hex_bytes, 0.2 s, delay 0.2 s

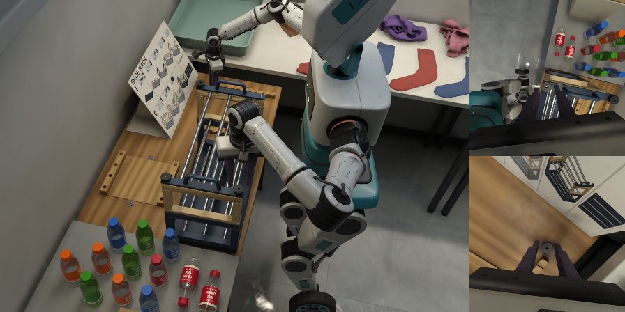R -31 1438 1685, 0 100 0, -28 0 96, 42. L 60 1074 860, 0 100 0, -99 0 -16, 38. Base. Camera 2174, 3 75 66, 100 -4 0

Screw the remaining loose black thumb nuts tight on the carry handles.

800800800800800800FB0800800800800800800B43800800800
